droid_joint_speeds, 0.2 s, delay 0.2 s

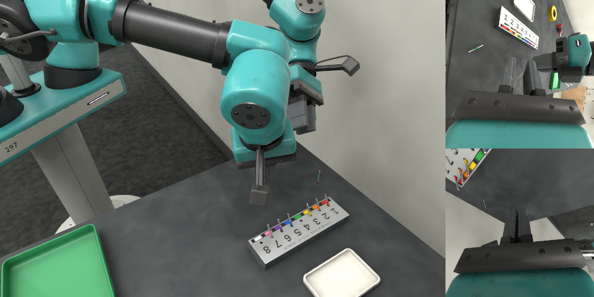R joints -17 74 39 -3 71 72, 818 12 85, -3 29 -96, -81 -57 -14, 2. L joints -1 57 62 47 41 -45, 836 117 120, 43 -72 -55, -34 -69 64, 17. Camera 995 -351 467, -46 62 -64, 83 56 -6

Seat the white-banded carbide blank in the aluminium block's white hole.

[0.15, -0.14, 0.19, 0.49, -0.17, -0.04, 1.00, -0.14, -0.06, 0.23, 0.34, -0.16, -0.18, 0.82]
